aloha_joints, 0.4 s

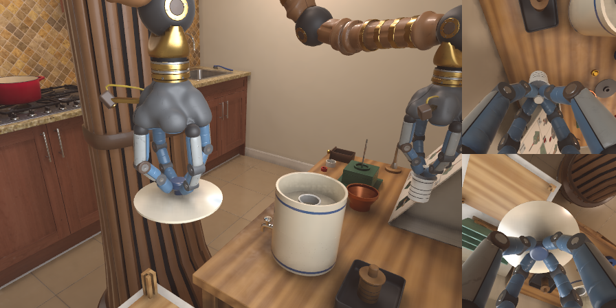R joints 46 83 -131 116 62 -59 -9, 502 -204 276, 0 0 -100, 0 100 0, 24, tips 0 -20 178, 21 2 178, 0 23 179, -23 2 179. L joints 34 35 -53 74 27 -96 64, 743 275 251, 1 0 -100, -66 -75 -1, 11, tips 0 14 178, 14 0 178, -1 -17 178, -16 0 179. Torso joints 749. Base. Camera 951 -454 545, -71 59 -39, 64 77 1
[0.597, 0.619, -0.919, 1.291, 0.477, -1.672, 1.124, 0.06, 0.000, 0.014, 0.178, 0.014, 0.000, 0.178, -0.001, -0.017, 0.178, -0.016, 0.000, 0.179, 0.805, 1.442, -2.280, 2.033, 1.077, -1.022, -0.152, 0.12, 0.000, -0.020, 0.178, 0.021, 0.002, 0.178, 0.000, 0.023, 0.179, -0.023, 0.002, 0.179, 0.749, 0.000, 0.000, 0.000]

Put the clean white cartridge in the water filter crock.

[0.622, 0.561, -0.960, 1.551, 0.470, -1.864, 1.248, 0.00, 0.000, -0.008, 0.163, -0.017, 0.000, 0.155, 0.000, 0.016, 0.155, 0.018, 0.000, 0.155, 0.806, 1.444, -2.280, 2.036, 1.077, -1.022, -0.151, 0.05, 0.003, 0.001, 0.164, -0.003, 0.003, 0.164, -0.004, -0.012, 0.154, 0.008, 0.003, 0.159, 0.750, 0.000, 0.000, 0.000]
